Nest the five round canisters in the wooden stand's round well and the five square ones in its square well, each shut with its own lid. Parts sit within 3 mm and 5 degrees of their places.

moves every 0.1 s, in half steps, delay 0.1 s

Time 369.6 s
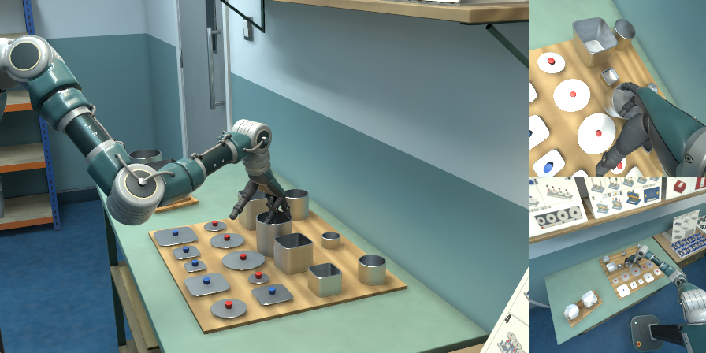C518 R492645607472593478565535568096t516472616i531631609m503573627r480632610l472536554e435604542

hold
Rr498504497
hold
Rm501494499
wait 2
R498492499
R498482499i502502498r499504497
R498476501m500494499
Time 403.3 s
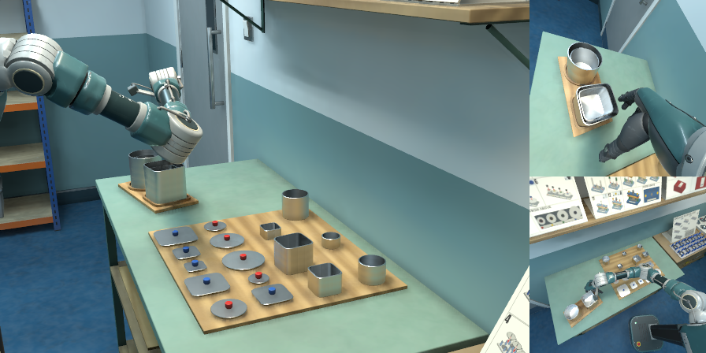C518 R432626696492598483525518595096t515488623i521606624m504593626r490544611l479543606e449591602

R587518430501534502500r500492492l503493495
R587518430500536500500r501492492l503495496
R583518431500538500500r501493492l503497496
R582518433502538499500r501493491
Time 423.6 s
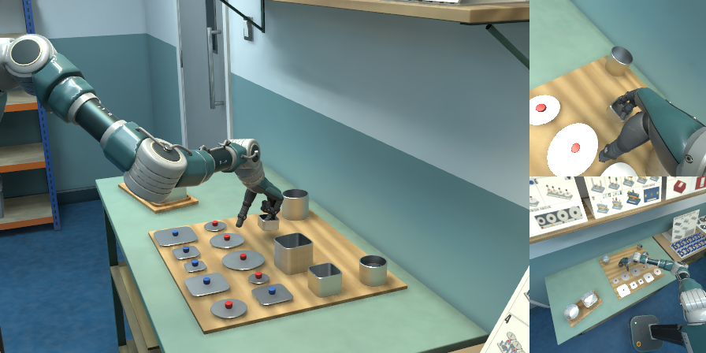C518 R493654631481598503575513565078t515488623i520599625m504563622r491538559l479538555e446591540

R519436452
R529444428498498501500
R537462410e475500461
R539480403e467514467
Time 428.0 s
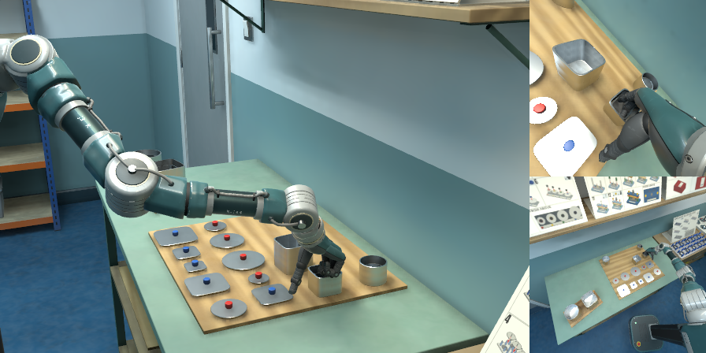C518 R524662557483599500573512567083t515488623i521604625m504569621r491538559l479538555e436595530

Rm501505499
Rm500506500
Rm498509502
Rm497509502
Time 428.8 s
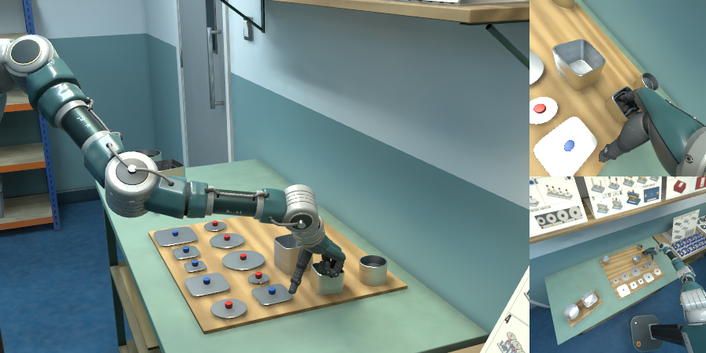C518 R524661557483599500573512567093t515488623i521605624m501587623r491538559l479538555e436595530

Rm505499498
R496490501m505493499
R496476499m502493501
R496460499m499495503
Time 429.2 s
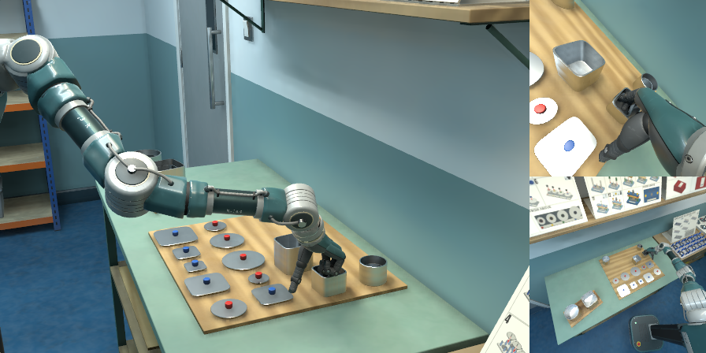C518 R524660557483599500573512567092t515488623i521605624m506585621r491538559l479538555e436595530

R496446501m498497503
R496448501m498499502
R496460501
R497476503m500500501
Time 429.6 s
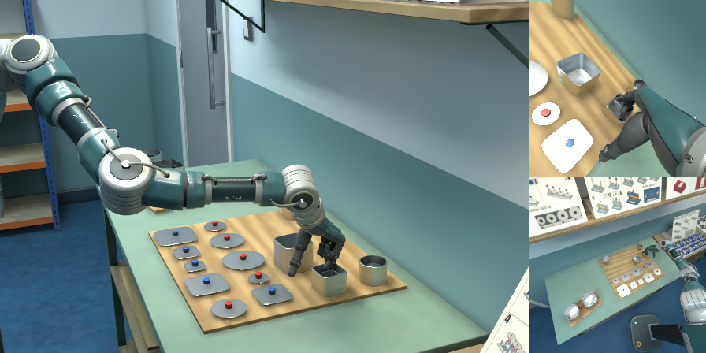C518 R524650557483599500573512567090t515488623i521605624m504582624r491538559l479538555e435592526

hold
R499496502
hold
hold
Rt500504501i500498501m500509501r500498506l501498504
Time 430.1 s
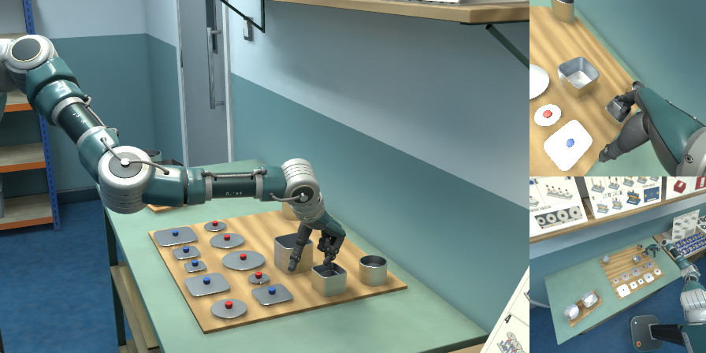C518 R524648557483599500573512567090t515488623i521605624m504582625r491538559l479538555e435591525

Rt500502500i500499500m500521500r498507542l501499530
Rt500499500i500501500m500522500r497549563l497525552
Rm500515499r495570552l491565542
Rr497556522l492563519
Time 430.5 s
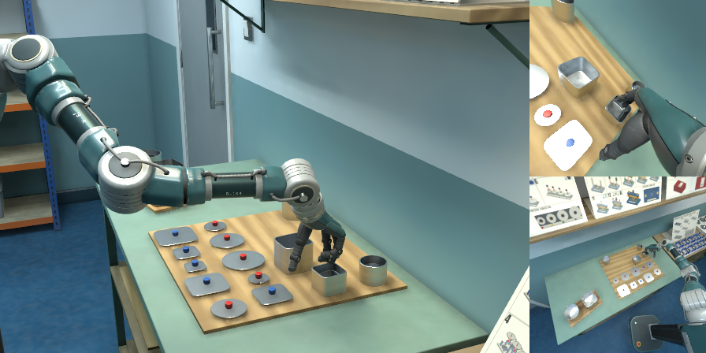C518 R524648557483599500573512567096t515489623i521605624m504603626r486559615l479546599e435591525

Rr502524500l495542496
Rr501510498l500513495
hold
Rl501502499
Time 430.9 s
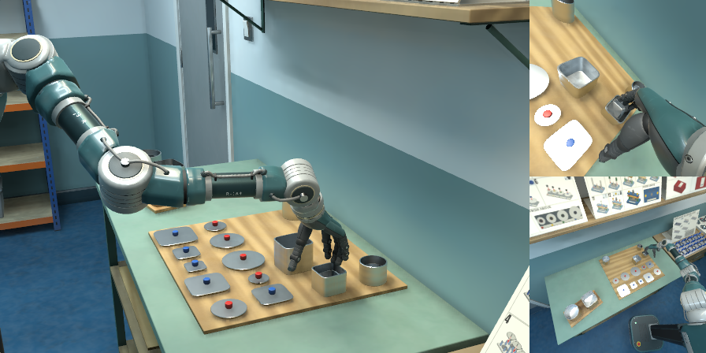C518 R524648557483599500573512567096t515488623i521606624m504606625r487603622l472601604e435591525

hold
Rm500493500l499496502
Rm500490501l497489505
Rm500491500l497489505
Rm500495500l497489504
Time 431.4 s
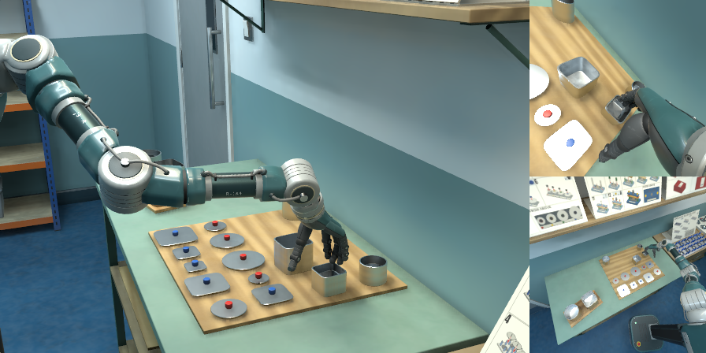C518 R524648557483599500573512567096t515488623i521606624m504600626r487606622l471598605e435591525

Rl498488503
Rl498488503
Rl499488502
Rl500488501
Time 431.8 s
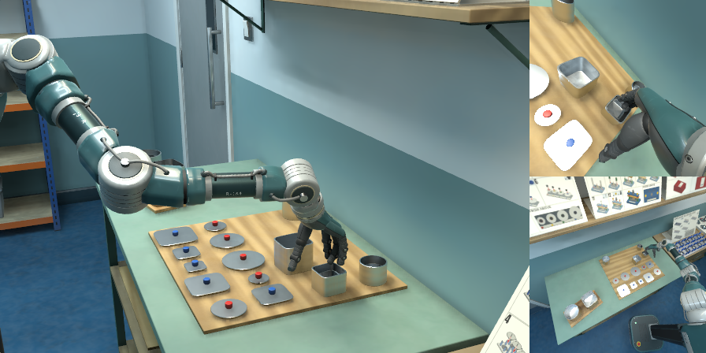C518 R524648557483599500573512567096t515488623i521606624m504595626r487606622l468583610e435591525

Rl502489500
Rl503490500
Rl504490499
Rl504490499
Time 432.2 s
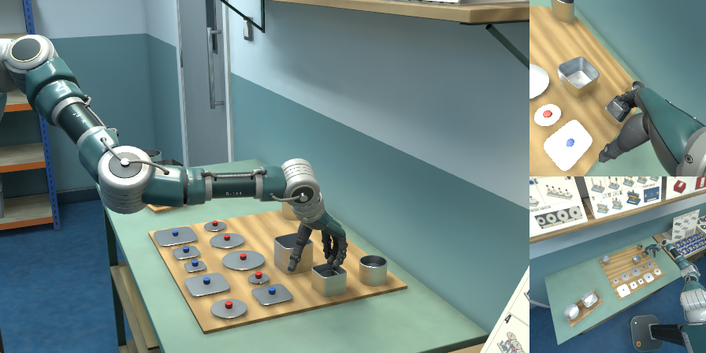C518 R524648557483599500573512567096t515488623i521606624m504595626r487606622l469569611e435591525

Rl504490498
R499496502l504490497
R502488506499506498500l504491497
R507482511499512498500l504491496
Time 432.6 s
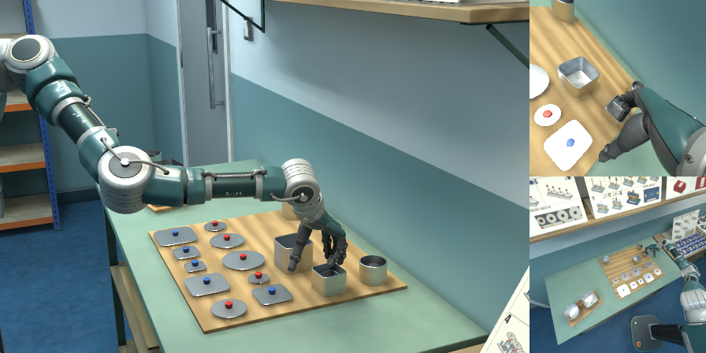C518 R524648557483599500573512567096t515488623i521606624m504595626r487606622l474556609e435591525

R515480519498520499500l504491496
R525484526498528499500l503491495
R529488532498532499500l503492495
R529492532499534498500l503492494
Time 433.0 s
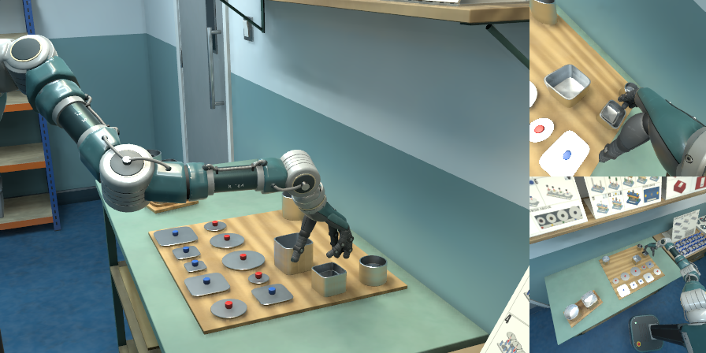C518 R528645560484599502582512556096t515488623i521606624m504595626r487606622l479544604e437590525

R526496528499534498500l503492494
R526496528497534497500l503493494
R524498529497534497500l503493493
R524498529498534499500
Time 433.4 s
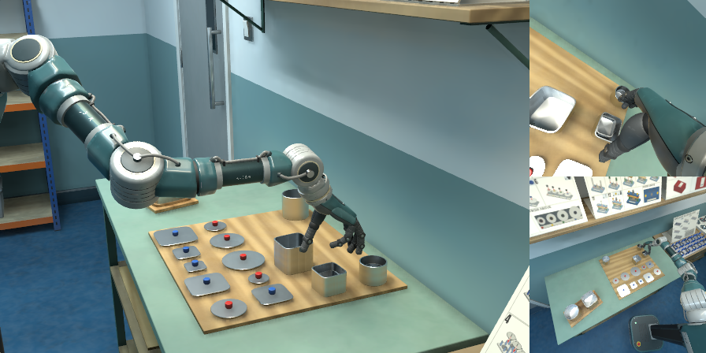C518 R534644567486599505594512533096t515488623i521606624m504595626r487606622l482534597e440590529

R526500528498536499500l501497496
R526502528498536499500l500498497
R526506530498532499500l500499497
R526508530498530499500l500499497
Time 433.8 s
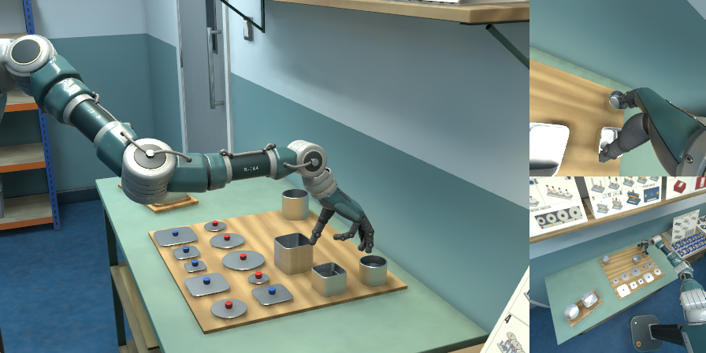C518 R540644572488599507599511508096t515488623i521606624m504595626r487606622l484529591e444590535

R521512524499524498500l501499497
R512512515499516498500l501499497
R504508507l501500497
R499504504499502498500l500500497
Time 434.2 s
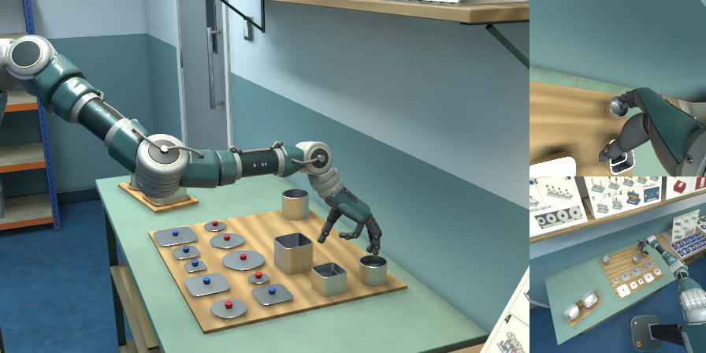C518 R546647577491599508599510490096t515488623i521606624m504595626r487606622l485528587e448590543

Rl500500497
Rl500499497
Rl500499497
Rl500500497
Rl500500497
Rl500500497
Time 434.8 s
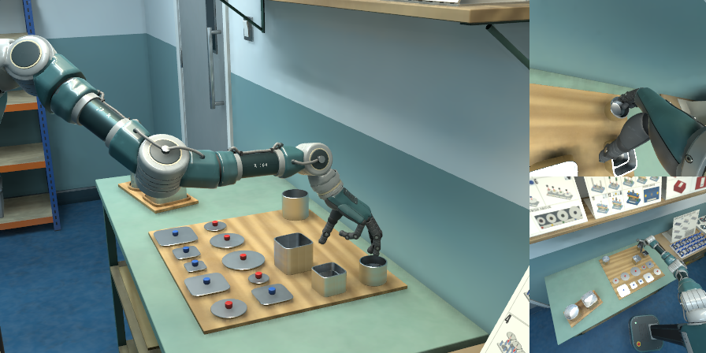C518 R546648578491599508599510489096t515488623i521606624m504595626r487606622l485527579e448590543

R496498499l500500497
Rl500500497
Rl500500497
Rl500500497
Rl500500497
Rl499501497
R496504501
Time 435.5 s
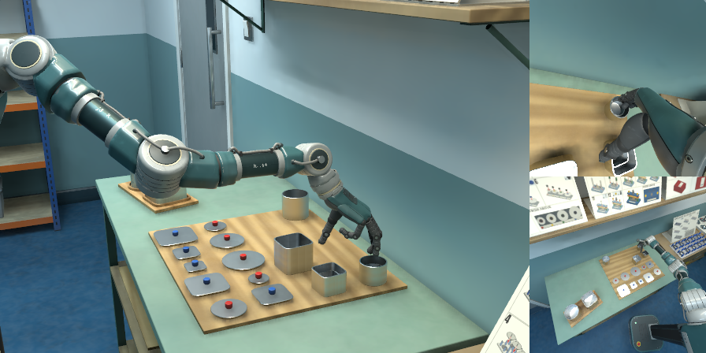C518 R546648578491599508599510489096t515488623i521606624m504595626r487606622l485527573e448590543

R495514503498500501500l500501498e507494511
R493526504499500502500l500501497
R495534503
R496534501l499500497
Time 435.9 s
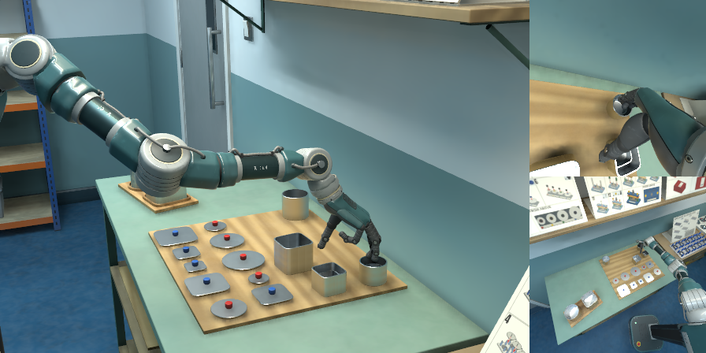C518 R545652578490599508599511489096t515488623i521606624m504595626r487606622l484529570e449590544

R502522499l499501497
R504510499
R502502499l500501498
R500498500l500501497
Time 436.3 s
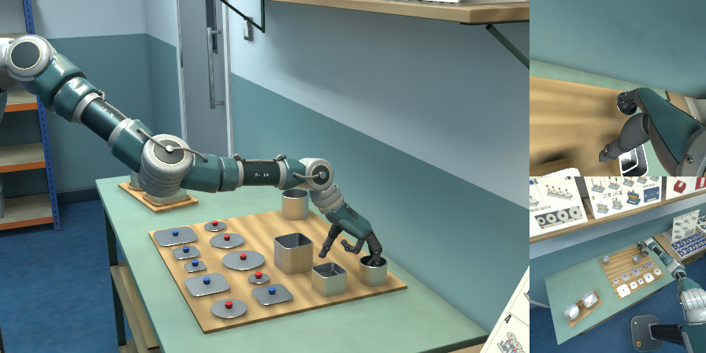C518 R546656578490599508599511489096t515488623i521606624m504595626r487606622l483529566e449591547

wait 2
Rl499501498
hold
Rm500489500l499501498
Rm499491501l500501498
Rm499489499l500502498
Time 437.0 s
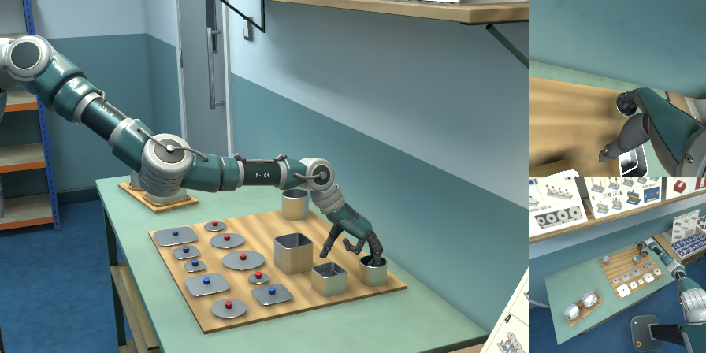C518 R547656578490599508599511489096t515488623i521606624m504593626r487606622l482531562e449591547

Rm499489498
Rm500489498l499501498
Rm500490498l499501498
Rm501490497l499501498
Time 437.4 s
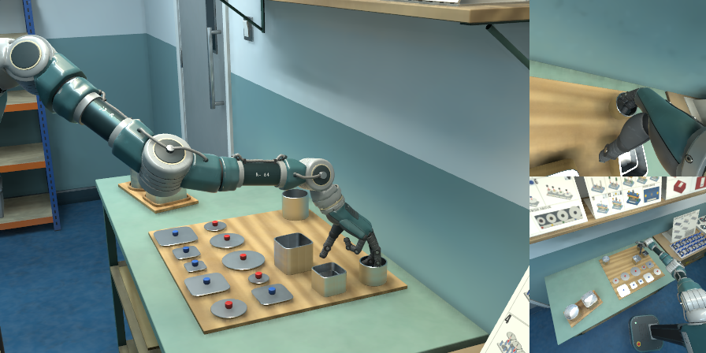C518 R547656578490599508599511489089t515488623i521606624m503578624r487606622l482533560e449591547

Rm501490497l499502498
Rm501490497
Rm500490496l499502498
Rr500503499
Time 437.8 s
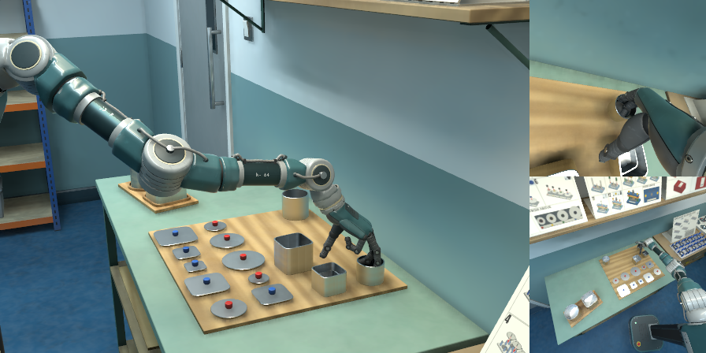C518 R547656578490599508599510489085t515488623i521605625m504571623r488605622l480535557e449591547

Ri500503499l499502498
Rm500494498r499504499
R496496501
R496488501i501503499r499503499
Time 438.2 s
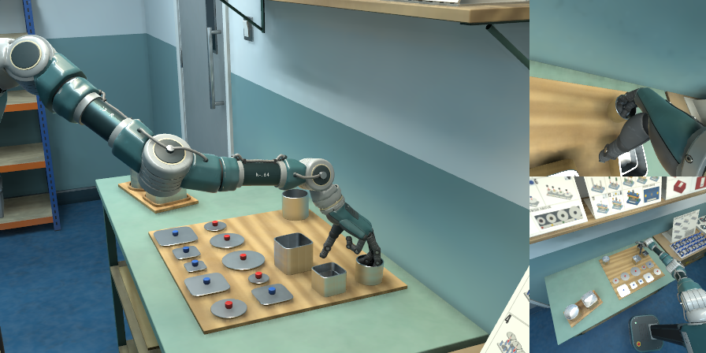C518 R547656578490599508599510489083t515488623i520604625m503569621r488605622l479537555e449591547

R496480501m501494498
R496476501r499502499
R496478501
R498484501m500495499
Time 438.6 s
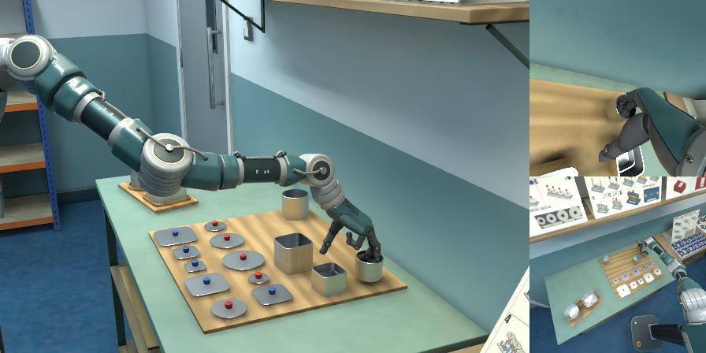C518 R547653578490599508599511489083t515488623i520604625m504569621r488605622l479537555e449590546

R498490501r498503499
Ri502503499
Rr498502500
R496498501
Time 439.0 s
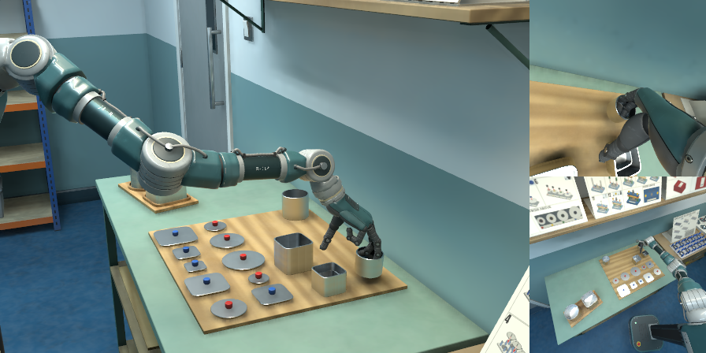C518 R547651578490599508599511489083t515488623i520604625m504569622r488605622l479537555e449590545

hold
R497496503i502503499
R494488508
R490478517500498500500i502503499
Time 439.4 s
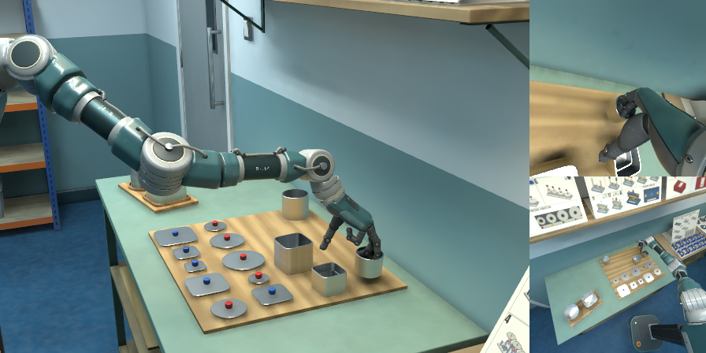C518 R547651578490599508599511489083t515488623i520603625m504569622r488604623l479537555e449590545

R482474536499494498500m500496499r498502499
R473474556499490498500
R466476577499488498500i502503499
R461478591500484500500
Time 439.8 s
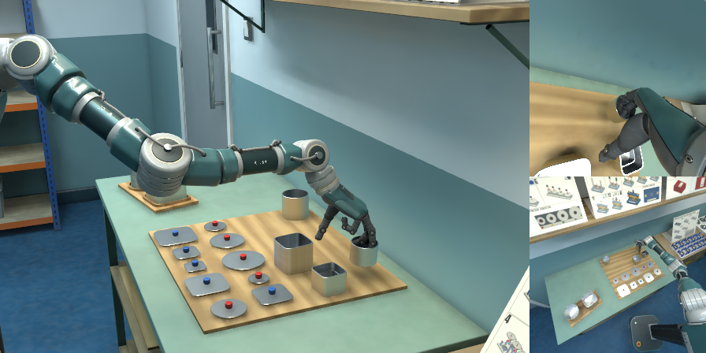C518 R543647585491599507599510493083t515488623i520603625m504569622r488604622l479537555e449590544

R459482597500482500500r498502500
R457484598501480498500e512498522
R457484598501478498500
R457482598499476498500i502502500
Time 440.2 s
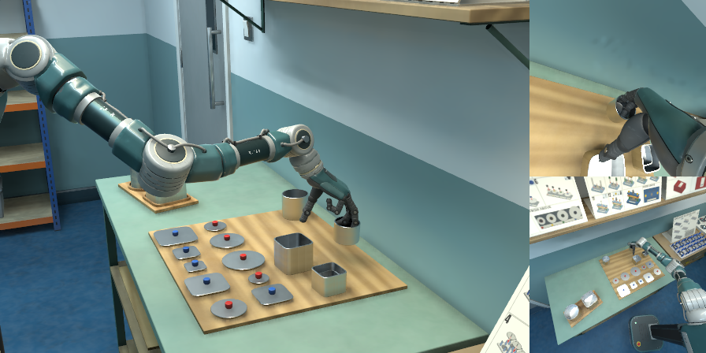C518 R535643605491599506599509506083t515488623i520603625m504569622r488604623l479537555e450591548

R457482598499476498500r498501499
R457484598501476498500
R457484598501478498500
R457482598501478498500i502504499r499503500
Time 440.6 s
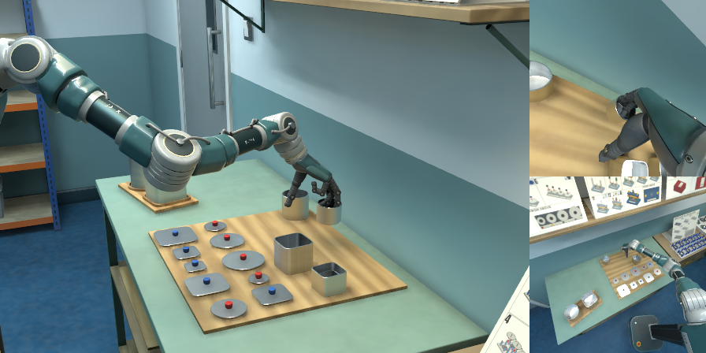C518 R526640626491600504597508523082t515488623i520602625m504568622r487603622l479537555e452591554

R457484596499478498500m500496499e519484549
R457484596500478500500e520482553
R459484595502480499500m500495498e515488558
R460488593501482498500e508494562
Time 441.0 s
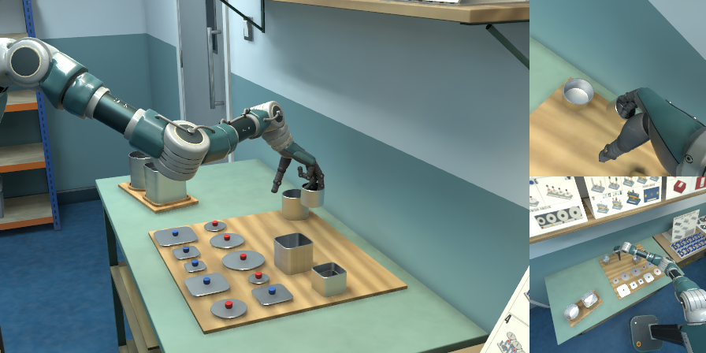C518 R518638648492600502592507539083t515488623i521603625m503569622r487604623l479537555e456588564

R463492582501486498500e503498559
R468496566502490499500
R477504545502494499500
R484508527502496499500
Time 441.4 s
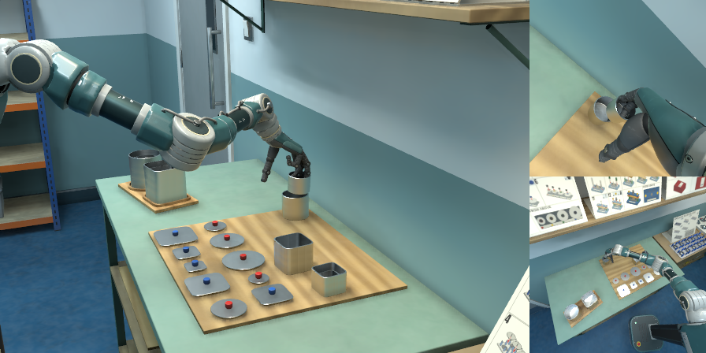C518 R510636666492600501587506548082t515488623i521603625m503568622r487604623l479537555e457587576

R492508510m500496499
R496502501
hold
hold
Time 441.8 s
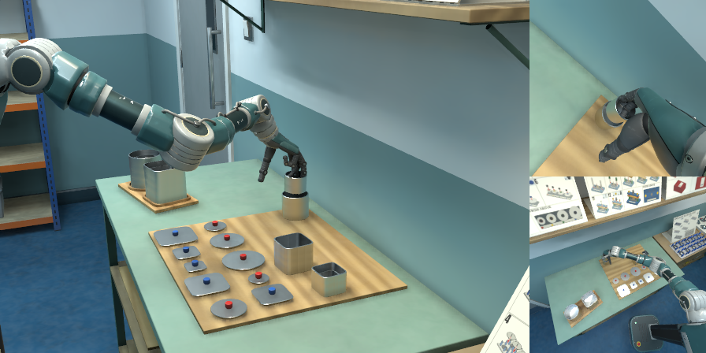C518 R509638669492600502586506550083t515488623i521603625m503569622r487604623l479537555e456589580

hold
Rr498502499
Ri501504499
R497496495
R498496494
Ri502504499
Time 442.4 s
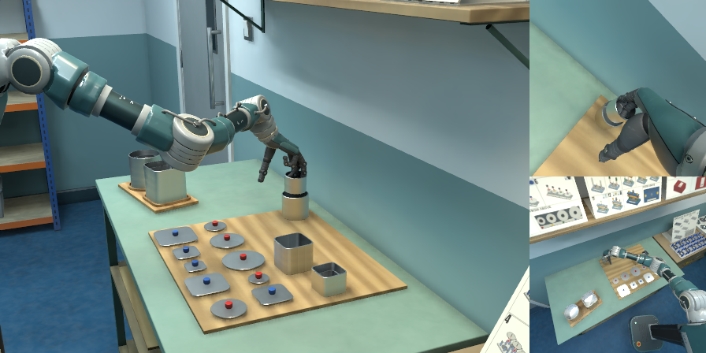C518 R509638669492600502587506550083t515488623i520603625m503569623r487603622l479537555e456589579

hold
hold
R496508499497498497500m501496499
R496520499
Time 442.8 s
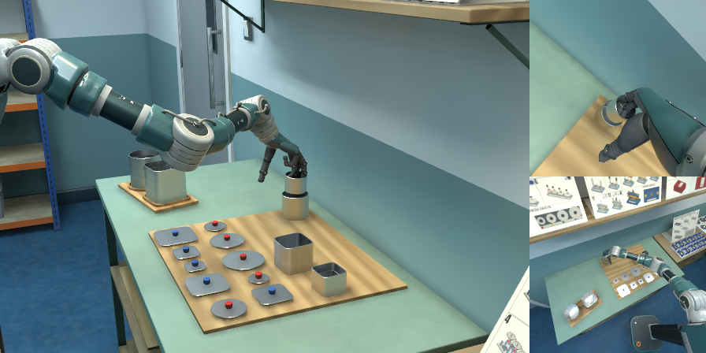C518 R509638669492600502587506550083t515488623i520603625m503569623r487603622l479537555e456588579

R496532499497500497500
R497540497
R495546497500500500500r499502499
R497546497
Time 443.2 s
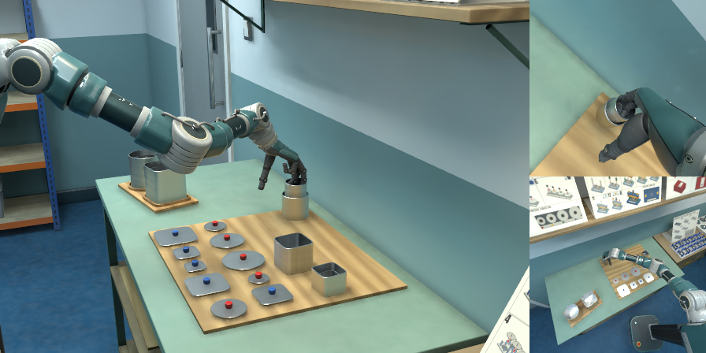C518 R509645669494600500586505550083t515488623i521603625m504569623r487603622l479537555e454591581

R497542497
R495538495
R495526495
R495516497
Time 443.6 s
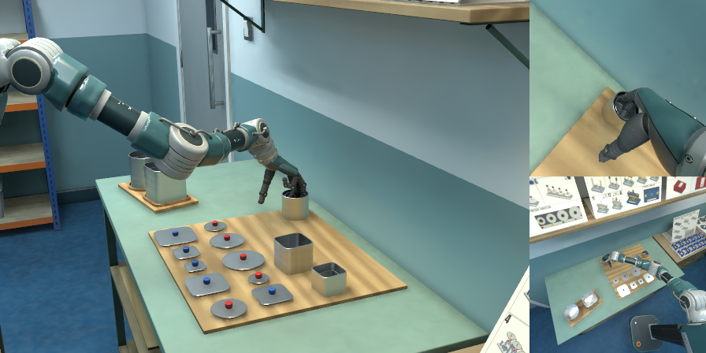C518 R508655669494600500586506550083t515488623i521603625m504569623r487603622l479537555e452594582

hold
R497502497r499503500
R497502497
hold
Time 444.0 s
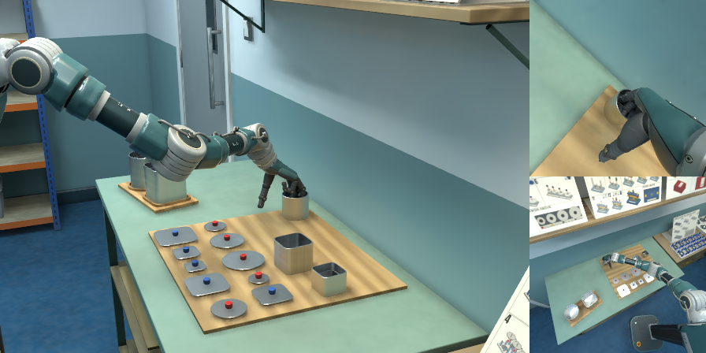C518 R508657669494600500586505550083t515488623i521603625m504569623r487604622l479537555e451595583

hold
Ri501503499m500506499r499502499
Rm501507500
Rm501507500
Ri501500500m501509501
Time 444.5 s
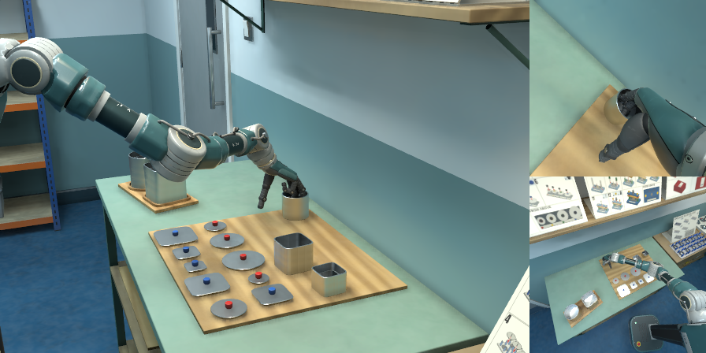C518 R508657669494600500586505550086t515488623i521605624m504573622r487605622l479537555e451596583

Rm500509501
Ri499500500m499509500r500501500
Rm499508500
Rm499508499
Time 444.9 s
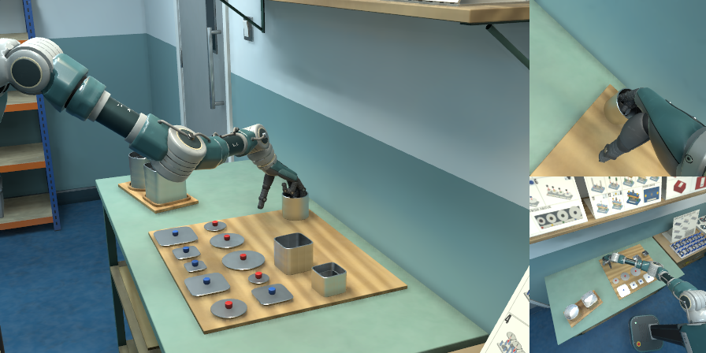C518 R508657669494600500586505550092t515488623i522606624m505584623r487606622l479537555e451596583

hold
hold
R495480497
R495458495
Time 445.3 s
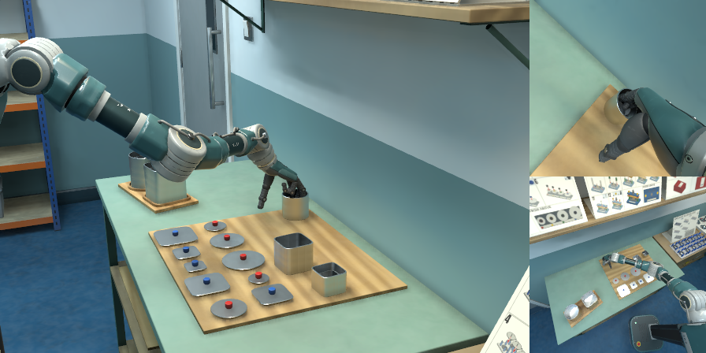C518 R508657669494600500586505550096t515488623i521606624m504592622r487606622l479537555e451596583

R497436495m500500501
R501424496m500499502
R523424494m500499502
R544434493m500499502
